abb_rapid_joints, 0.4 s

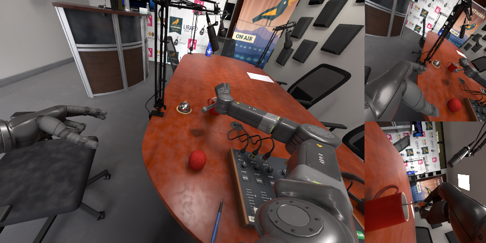R joints 57 84 -51 93 -2 -61 52, 539 -705 145, 13 -84 -53, 82 -21 54, 0, tips 16 39 123, 17 53 124, 6 45 62, -10 43 56, -22 42 51. L joints 68 23 -36 111 75 -66 68, 483 -61 229, -34 -83 -44, -93 36 4, 96, tips 15 11 123, 24 -104 125, 6 -104 125, -10 -40 66, -21 -39 60. Torso joints 148. Camera 176 -59 482, 55 -54 -64, -61 -78 13
T_ROB_R: MoveAbsJ [57.4,83.6,-51.1,92.9,-1.9,-61.1,52.0], vmax, fine, tool0;
T_ROB_R: g_MoveTo 0.0;
T_ROB_R: Set_thumb [15.9,39.1,123.0];
T_ROB_R: Set_index [17.1,52.9,123.9];
T_ROB_R: Set_middle [6.5,44.9,62.4];
T_ROB_R: Set_ring [-10.2,43.3,55.8];
T_ROB_R: Set_little [-22.0,41.6,50.8];
T_ROB_L: MoveAbsJ [68.0,22.7,-35.9,111.1,75.2,-66.0,68.3], vmax, fine, tool0;
T_ROB_L: g_MoveTo 96.0;
T_ROB_L: Set_thumb [14.6,10.5,123.2];
T_ROB_L: Set_index [24.1,-104.3,124.8];
T_ROB_L: Set_middle [6.0,-104.2,125.2];
T_ROB_L: Set_ring [-9.5,-40.3,65.6];
T_ROB_L: Set_little [-20.9,-39.4,59.6];
Set_torso [147.9];

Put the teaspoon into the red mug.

T_ROB_R: MoveAbsJ [55.1,82.7,-52.1,92.0,-4.5,-60.9,55.8], vmax, fine, tool0;
T_ROB_R: Set_thumb [17.6,48.0,119.6];
T_ROB_R: Set_index [17.9,44.4,120.7];
T_ROB_R: Set_middle [6.4,45.0,62.4];
T_ROB_R: Set_ring [-10.2,43.7,55.2];
T_ROB_R: Set_little [-21.5,41.6,50.7];
T_ROB_L: Set_thumb [14.6,11.2,123.2];
T_ROB_L: Set_index [24.1,-104.4,125.2];
T_ROB_L: Set_middle [6.0,-104.4,125.2];
T_ROB_L: Set_ring [-9.6,-40.2,65.6];
T_ROB_L: Set_little [-20.7,-39.4,59.7];
